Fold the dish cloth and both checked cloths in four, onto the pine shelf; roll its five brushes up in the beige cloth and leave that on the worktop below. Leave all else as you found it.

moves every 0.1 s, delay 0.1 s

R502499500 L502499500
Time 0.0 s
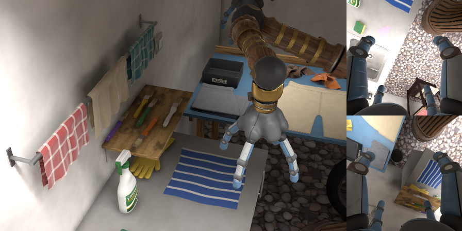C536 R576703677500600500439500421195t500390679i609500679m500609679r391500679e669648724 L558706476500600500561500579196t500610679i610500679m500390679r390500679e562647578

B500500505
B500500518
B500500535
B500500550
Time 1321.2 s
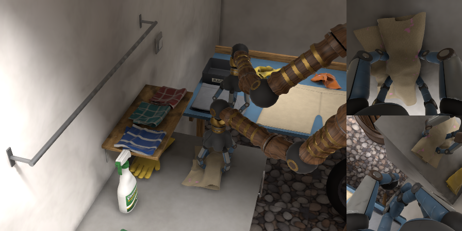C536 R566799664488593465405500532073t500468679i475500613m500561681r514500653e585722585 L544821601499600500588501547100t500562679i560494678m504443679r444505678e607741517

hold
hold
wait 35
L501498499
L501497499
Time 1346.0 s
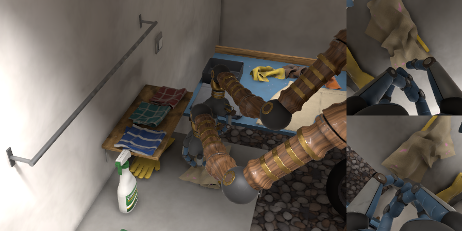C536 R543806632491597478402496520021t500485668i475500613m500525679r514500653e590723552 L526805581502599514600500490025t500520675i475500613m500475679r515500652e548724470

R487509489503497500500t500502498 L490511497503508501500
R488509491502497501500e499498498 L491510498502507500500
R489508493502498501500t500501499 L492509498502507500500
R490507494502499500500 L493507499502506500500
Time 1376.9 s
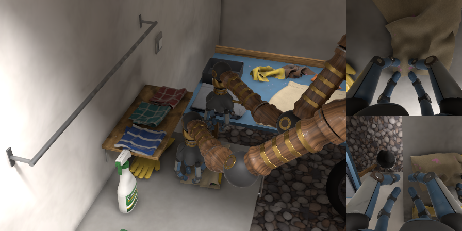C536 R549802643499600500410499456038t500471679i528500679m500529679r471500679e606736555 L517822581501600500593500537037t500529679i529500679m500472679r471500679e551724486

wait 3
Lm500499501
Lt500501500
Li501499501
Lm500498501
L502502499
hold
Lt500498500i498500501m500501501r502500500
Lt500496500i496500500m500504500r505500500
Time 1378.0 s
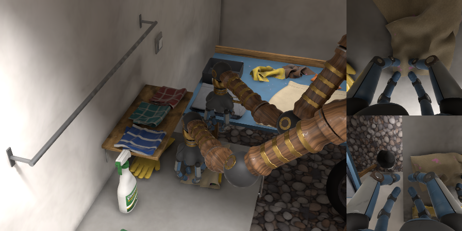C536 R549802643499600500410499456038t500471679i528500679m500529679r471500679e606736555 L517822581500600500593500536038t500529679i528500679m500472679r471500679e551724486

Lt500496500i495500500
Lt500495500i495500500m500505500r505500500
Lt500496500i496500500r505500500
Lt500496500i496500500m500504500r505500500
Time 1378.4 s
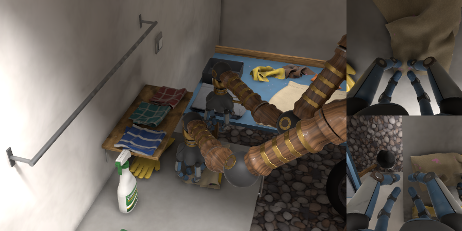C536 R549802643499600500410499456038t500471679i528500679m500529679r471500679e606736555 L517822581500600500593500537027t500524678i522500678m500477678r476500679e551724486

Lt500496500i496500500m500504500r505500500
Lt500496501i496500501m500504501r505500500
Lt500496501i496500501m500504501r505500500
Lt500496500i496500500m500504500r505500500
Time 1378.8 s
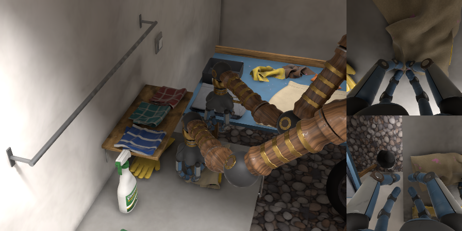C536 R549802643499600500410499456038t500471679i528500679m500529679r471500679e606736555 L517822581501600500593500537017t500518679i518500679m500482679r481500679e551724486

L501502499t500495500i495500500m501505500r506500500
Lt500494500i495500500m501505500r506500500
Li500499500m501505500r506500500
Lt500495499i500500499m501506499r507500499
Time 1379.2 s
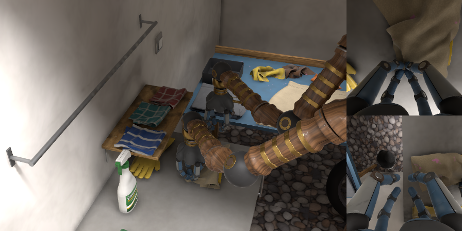C536 R549802643499600500410499456038t500471679i528500679m500529679r471500679e606736555 L517822581500600500593500536010t500515680i515500680m499485680r486500680e551724486

L502502499t500499498m501507499r503501498
Lt500493496i492500496m500508496r509500495
Lt500484491i478500488m500520487r522500486
L502502499t500475485i467499478m500531477r534500476
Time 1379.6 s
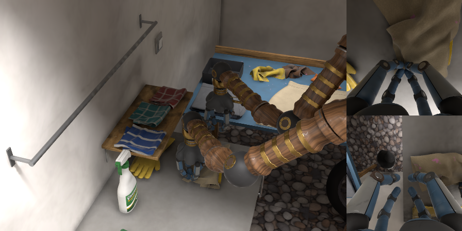C536 R549802643499600500410499456038t500471679i528500679m500529679r471500679e606736555 L517822581500600500593500537006t500513680i516501679m500488680r487500680e551724486

Lt500474483i464499474m500535473r538500472
Li465500475
Lm500533475
hold
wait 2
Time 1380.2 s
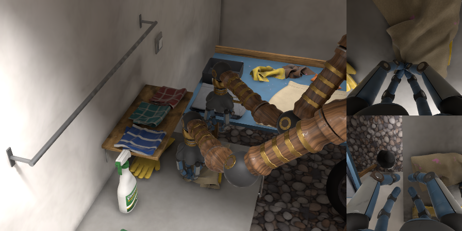C536 R549802643499600500410499456038t500471679i528500679m500529679r471500679e606736555 L517821581501600500593500536002t500511679i514500678m501489679r488500680e551724486

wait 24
L501497499
L501495498
L501495497
L501493498501501500500m498528478r532502475
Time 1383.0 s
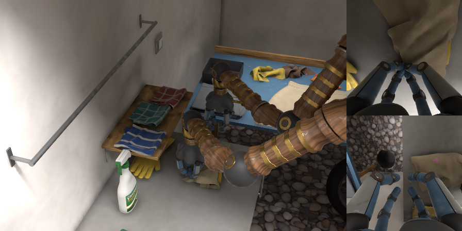C536 R549802643499600500410499456038t500471679i528500679m500529679r471500679e606736555 L517820581501600499593500536000t500510679i513499678m502493676r492498678e551724486

L501492498502501500500
L501494497504500499500
L501495498505500499500
L501495498505500499500
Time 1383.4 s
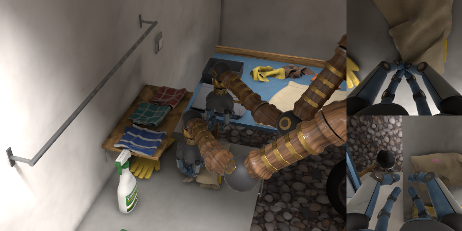C536 R549802643499600500410499456038t500471679i528500679m500529679r471500679e606736555 L517818581501600504593497536000t500510679i513500678m502493676r491498678e551725482

L501496497505500498500
L500496497505500498500
L501496498505501498500
L501496497505500498500
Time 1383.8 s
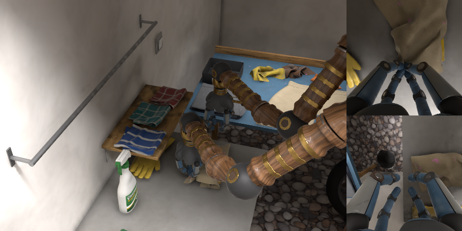C536 R549802643499600500410499456038t500471679i528500679m500529679r471500679e606736555 L517816580504599510593493535000t500510679i513500678m502493676r491499678e553727477

L501497497505500498500
L501498497505500499500
L501498497505500499500
L501498497504501499500
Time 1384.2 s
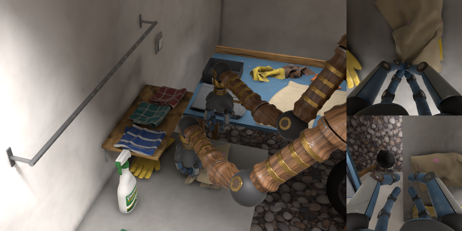C536 R549802643499600500410499456038t500471679i528500679m500529679r471500679e606736555 L517815579506598519593487534000t500511679i513500678m502493676r491499678e555730472

L501499498503501499500e499500495
L502500498503500498500e499500496
L501499498503500499500e501500496
L501499498503500499500
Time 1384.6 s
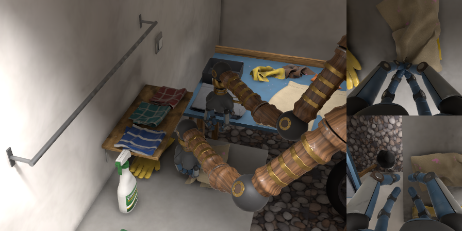C536 R549802643499600500410499456038t500471679i528500679m500529679r471500679e606737555 L518815579509597524593484532000t500511679i513500678m502494676r491499678e556731469

hold
hold
hold
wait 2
R498501495500499500500t500503500i498500500m500498500r502500500
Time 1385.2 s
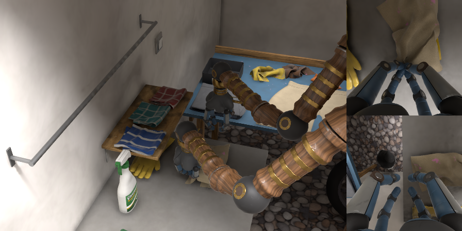C536 R549802643499600500410499456038t500471679i528500679m500529679r471500679e606736555 L518815579509596526593482532000t500511679i513500678m502494676r491499678e557732468

R495502490500497500500t500504498i496500498m500495498r504500498
R492504487500496500500t500502500i498500500m500498500r502500500
R490505486500496500500
R489507484500495500500
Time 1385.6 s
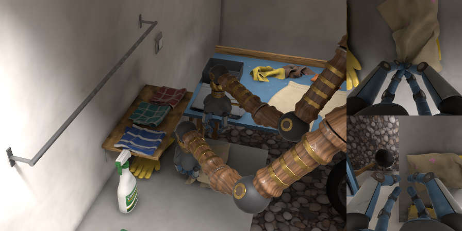C536 R546804639500600500412500452032t500474679i526500678m500526678r474500678e607737554 L518815579509596526593482532000t500511679i513500678m502494676r491499678e557732468

R488508483500494500500
R487509483500493500500e498498496
R486510483500493501500e496497497
R486510484500494501500
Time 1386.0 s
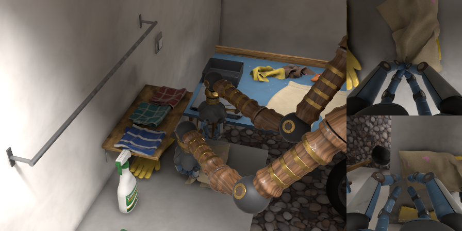C536 R540808631500600500417500444034t500473679i526500679m500527679r473500679e608737552 L518815579509596526593482532000t500511679i513500678m502494676r491499678e557732468

R486511485500495500500
R488511487500495500500
R489510490500495501500
R491509492500496501500
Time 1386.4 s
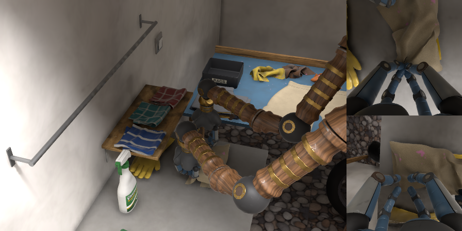C536 R533813625500600500422500437034t500473679i526500679m500527679r473500679e607736551 L517815579509596526593482532000t500511679i513500678m502494676r491499678e557732468

R494507493
R497503496500499501500
hold
hold
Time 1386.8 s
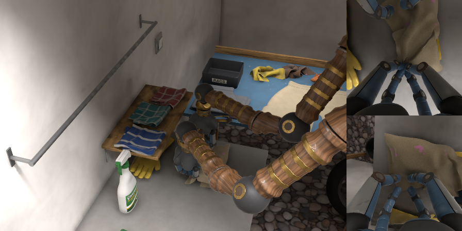C536 R530816623500600500425500434034t500473679i526500679m500527679r473500679e607736552 L517815579509596526593482532000t500510678i513500678m502494676r491500678e557732468

R501499500500500500500
hold
hold
hold
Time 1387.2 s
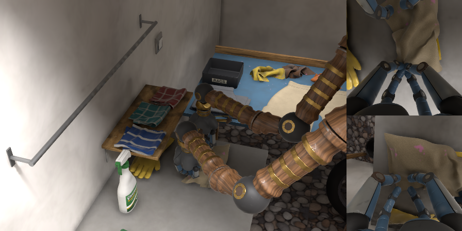C536 R530816623500600500425500434034t500473679i526500679m500527679r473500679e607736552 L518815579509596526593482532000t500510678i513500678m502494676r491500678e557732467

R501500500
R501502500
R500504500
R499505500
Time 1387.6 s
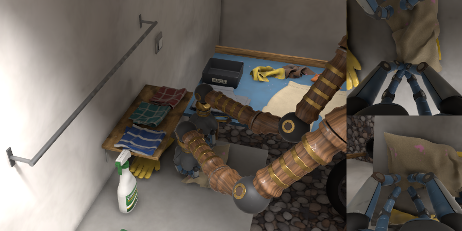C536 R530817623500600500425500434034t500473679i526500679m500527679r473500679e607736552 L518815579509596526593482532000t500510678i513500678m502494676r491500678e557732467

R499505499
R499504499
R499504500
R499504499
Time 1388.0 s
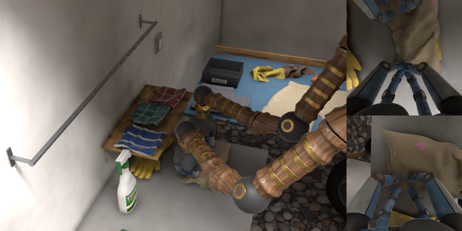C536 R529819623500600500425500434034t500473679i526500679m500527679r473500679e607736553 L518815579509596526593482532000t500510678i513500678m502494676r491500678e557732467

R499504499
R499504500e493496501
R500503500
hold
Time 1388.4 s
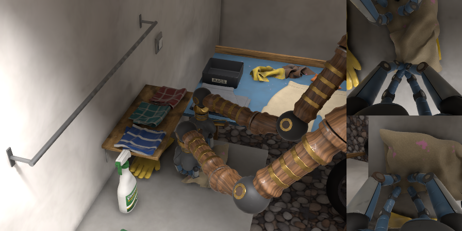C536 R528821623500600500425500434034t500473679i526500679m500527679r473500679e605736553 L518815579509596526593482532000t500510678i513500678m502494676r491500678e557732467

hold
hold
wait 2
R502499501
hold
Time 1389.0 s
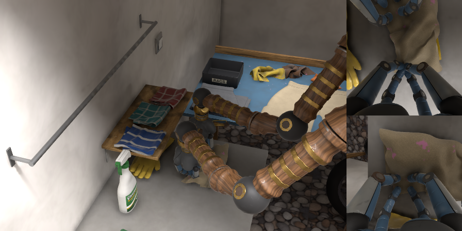C536 R528821623500600500425500434034t500473679i526500679m500527679r473500679e605735553 L518815579509596526593482532000t500510678i513500678m502494676r491500678e557732467

hold
hold
R501500500
hold
R501501500
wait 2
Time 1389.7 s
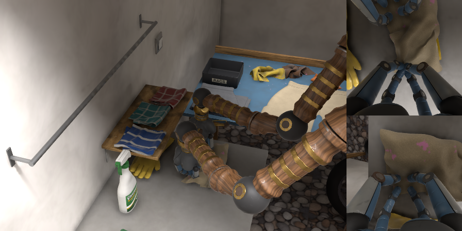C536 R528822623500600500425500434033t500474679i526500679m500527679r473500679e605736553 L518815579509596526593482532000t500510678i513500678m502494676r491500678e557732467

R501501499
hold
hold
R502502500
hold
Rm499500500
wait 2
Rt500505500i495500500m500495500r505500500
hold
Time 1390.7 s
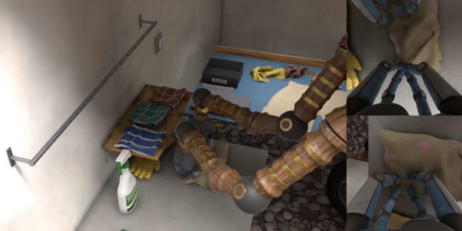C536 R528822623500600500425500434032t500474679i526500679m500526679r474500679e605736553 L518815579509596526593482532000t500510678i513500678m502494676r491500678e557732468

R501501499i495500500m500495500r505500500
Rt500504500i494500500m500495500r505500500
Rt500504500i495500500m500495500r505500500
Rt500504500i494500500m500495500r505500500
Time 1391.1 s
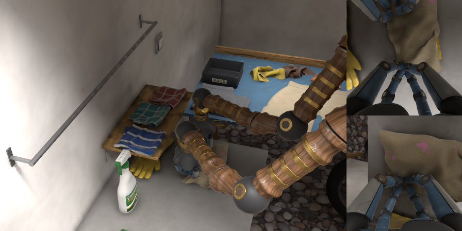C536 R528822623500600500425500434020t500481679i520500679m500520679r479500679e605736553 L518815579509596526593482532000t500510678i513500678m502494676r491500678e557732468

R502502500t500504500i494500500m500495500r506500500
Rt500505500i494500500m500495500r506500500
Rt500505500i494500499m500495500r506500499
Rt500505500i494500499m500494500r507500499
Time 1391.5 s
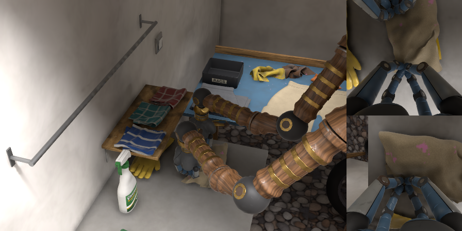C536 R528822623499600500425500434010t500485679i514500680m500515679r484500680e605736553 L518815579509596526593482532000t500510678i513500678m502494676r491500678e557732468

Rt500502499i494500499m500494499r502499499
R501502499t500500499i494500499m500493499
R501502500i493500501m500492501
Ri492500501m500492501r502499499
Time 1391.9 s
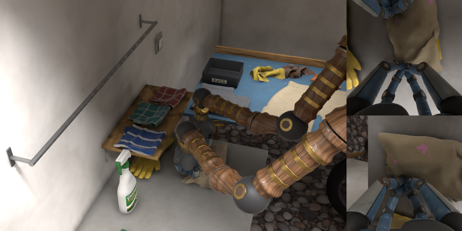C536 R528822623499600500425500434006t500486680i510500680m500511680r485501680e605736553 L518815579509596526593482532000t500510678i513500678m502494676r491500678e557732468

Ri492501499m500492499
R503504500t500510495i485502489m501485489r514501493
R503503500t500519489i472503478m502472478r527501483
Rt500526483i463503468m502462468r536501474
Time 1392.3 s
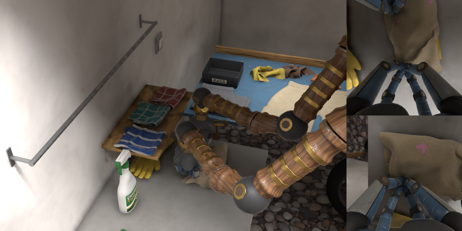C536 R528821623499600500425500434003t500485679i508497682m498507682r486499679e605735553 L518815579509596526593482532000t500510678i513500678m502494676r491500678e557732468

Rm502463470
Ri464502471
R502502501
hold
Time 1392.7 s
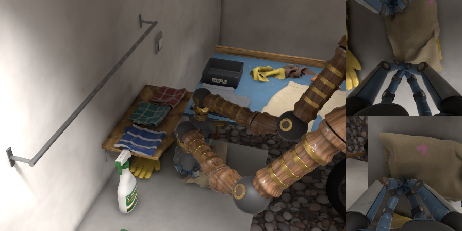C536 R528821623499600500425500434001t500487678i507498680m499507680r488500679e605736553 L518815579509596526593482532000t500510678i513500678m502494676r491500678e557732468

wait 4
R502502500
hold
hold
hold
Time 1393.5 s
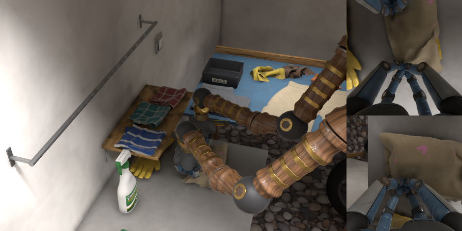C536 R528821623499600500425500434001t500487678i507498680m499507680r488499678e605736553 L518815579509596526593482532000t500510678i513500678m502494676r491500678e557732468

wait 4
Rr529504478
hold
hold
hold
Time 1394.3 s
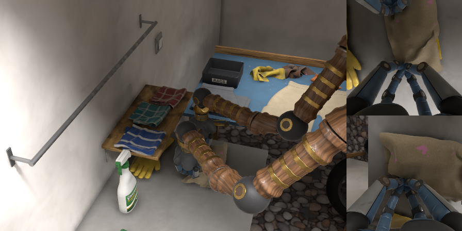C536 R528821623499600500425500434001t500487678i507498680m499508680r491497677e605736553 L518815579509596526593482532000t500510678i513500678m502494676r491500678e557732468

hold
R502497500
R502495501
R503493501
R504491501499500500500
